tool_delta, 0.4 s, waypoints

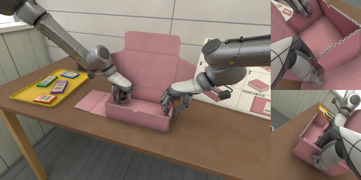R 150 356 428, -11 99 3, -94 -12 31, 7, tips 18 45 130, 26 69 135, 7 69 134, -11 47 61. L -48 410 544, -4 100 2, -98 -5 22, 0, tips 17 -33 119, 21 -46 119, 7 -48 68, -11 -48 61. Base. Camera 411, 2 52 85, 100 -3 0

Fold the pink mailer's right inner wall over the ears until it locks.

R499495514504500500493t501520490i497485495m499484493r500500500 L500502496502501499500t502476495i504516488m500500500r500501500 B500500500
